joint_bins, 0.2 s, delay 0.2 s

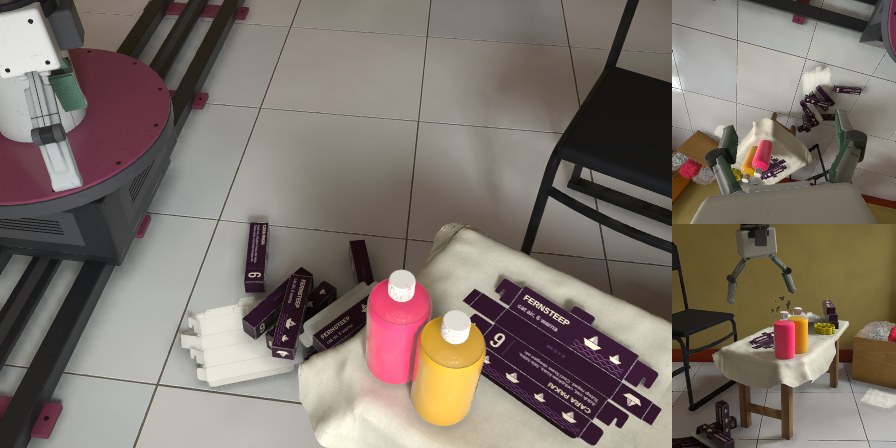R joints 55 46 166 2 84 102, 356 -446 592, 10 -7 -99, -38 92 -10, 126. Torso joints 155. Camera 699 -933 1028, -11 68 -72, 99 15 -1

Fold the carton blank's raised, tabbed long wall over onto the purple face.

115 131 128 125 112 102 235 128
